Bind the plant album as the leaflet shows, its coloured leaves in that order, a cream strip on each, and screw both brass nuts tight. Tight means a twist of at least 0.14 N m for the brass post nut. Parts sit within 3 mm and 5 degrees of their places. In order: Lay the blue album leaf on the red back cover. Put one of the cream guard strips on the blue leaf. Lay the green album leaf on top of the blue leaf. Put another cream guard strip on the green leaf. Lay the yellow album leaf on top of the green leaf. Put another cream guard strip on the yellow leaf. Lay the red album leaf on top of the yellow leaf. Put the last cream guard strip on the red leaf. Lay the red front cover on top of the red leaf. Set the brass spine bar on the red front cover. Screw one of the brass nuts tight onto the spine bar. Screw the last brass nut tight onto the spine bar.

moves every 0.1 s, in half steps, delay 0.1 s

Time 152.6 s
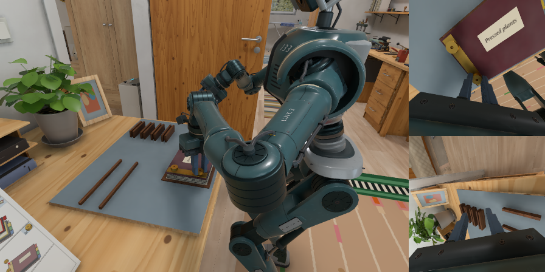C529 R498593486430571508570571492040e566586542 L504610392500600500591500541020e524555320

L501500498500604500500
L501500498500604500500e497490500
L500500500500606500500
L500500500500606500500
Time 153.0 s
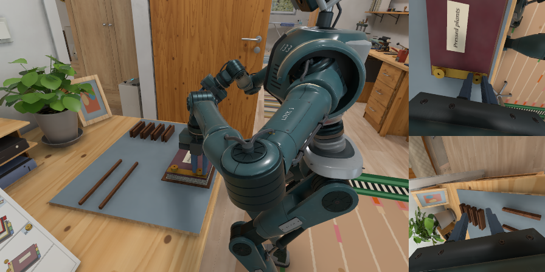C529 R498592485430571508570571492040e566586542 L504610392500600500593500462020e524554320

L500500500500604500500
L500500500500604500500
L498500499502604501500
L498500499502606501500
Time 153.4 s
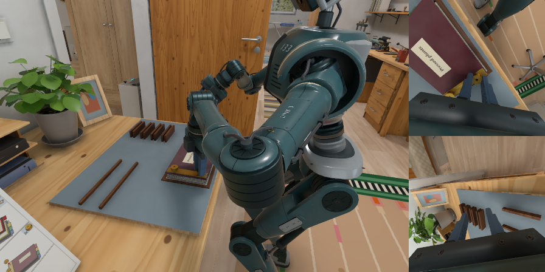C529 R498593485430571508570571492040e566586542 L504610392500600499537499407020e523553320

L498500499500606500500
L500500500500604500500
L500500500500604500500
L500500500500602500500e497488498
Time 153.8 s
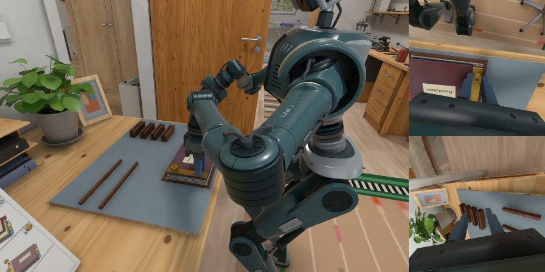C529 R498593485430571508570571492040e566586542 L504610392500600500459500409020e523553320

L500500500502592501500
L500500500502574501512
L500500500500542500500
L500500500500514500500
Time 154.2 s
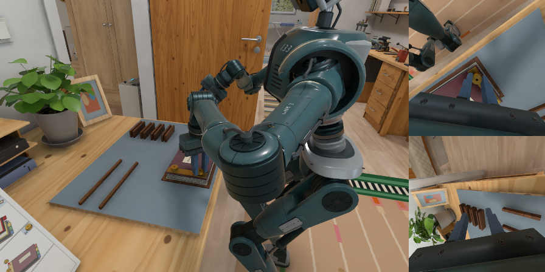C529 R498593486430571508570571492040e566586542 L504610392500600500410500456025e523551320

hold
L500500500500500500500
hold
hold
L500500500500456500500
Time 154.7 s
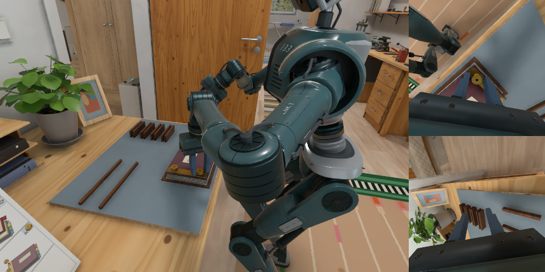C529 R498593485430571508570571492040e566586542 L504610392500600500408500462032e523551320

L500500500500410500500
L500502500500396500500
L500500500500396500500
L500500500500396500500
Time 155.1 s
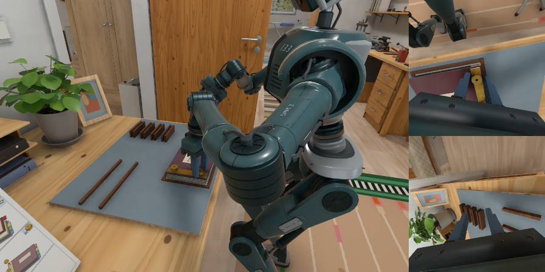C529 R498593485430571508570571492040e566586542 L504610392500600500448500414032e523552320

L500500500500396500500
L500500500500396500500
L500500500501396498500e500496500
L500500500501394498500
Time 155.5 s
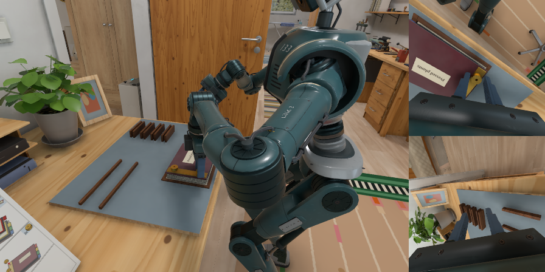C529 R498593485430571508570571492040e566586542 L504610392500600500525500403032e524553320

L500500500500394500500
L500500500498396499500
L500500500500396500500
L500500500500396500500
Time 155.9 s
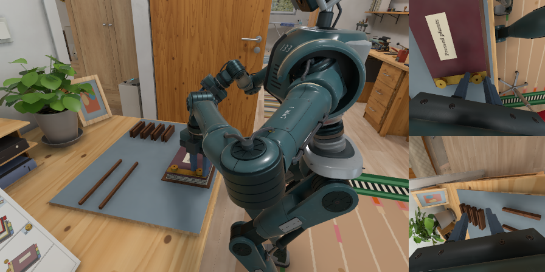C529 R498593485430571508570571492040e566586542 L504610392500600500587500451032e524554320

L500500500500396500500
L500500500500396500500
L500500500500394500500
L500500500500394500500
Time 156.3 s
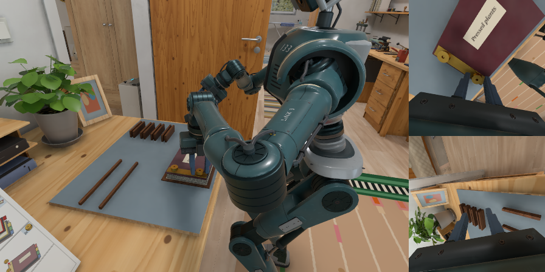C529 R498593485430571508570571492040e566586542 L504610392500600500596500529032e524555320

L500500500500396500500
L500500500500396500500e500500500
L500500500498396499500
L500500500498396499500
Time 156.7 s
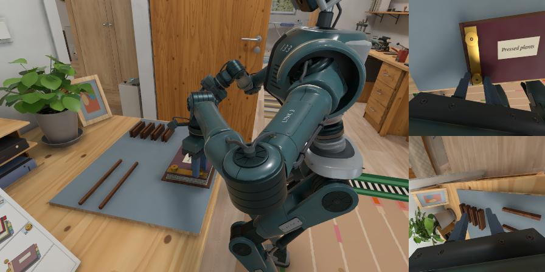C529 R498593485430571508570571492040e566587542 L504610392500600500545500589032e525556320

L500500500500396500500
L500500500500396500500
L500500500500396500500
L500500500500394500500e500500500
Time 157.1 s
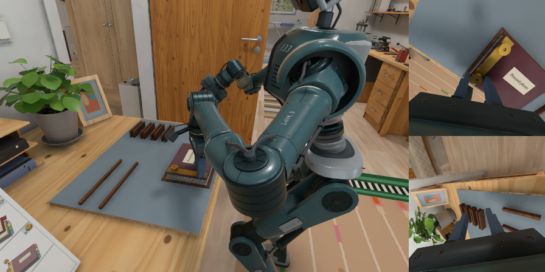C529 R498593485430571508570571492040e566587542 L504610392500600500467500595032e525557320

L500500500500396500500
L500500500500396500500
L502502501501398498500
L500500500501408498500
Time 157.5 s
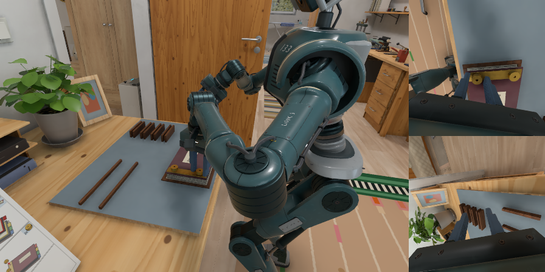C529 R498593485430571508570571492040e566587542 L504610392499600500409499542032e525558320

L500500500498426499500
L500500500498458499500
L500500500500486500500
hold
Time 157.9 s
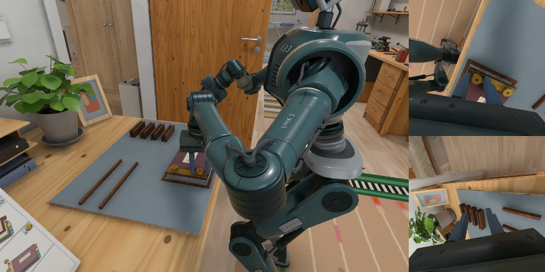C529 R498593485430571508570571492040e566587542 L504610392500600500400500499032e525560321

L500500500500500500469
hold
hold
hold
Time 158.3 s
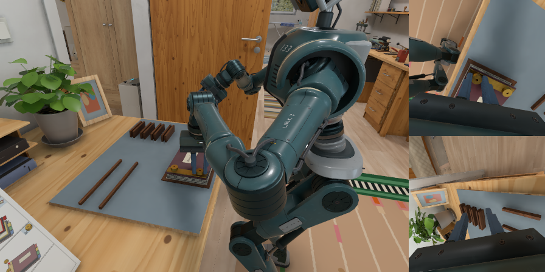C529 R498593485430571508570571492040e566587542 L504610392500600500400500498021e525560320

hold
hold
L500500500500546500500
L500500500500590500500
L500500500500602500500
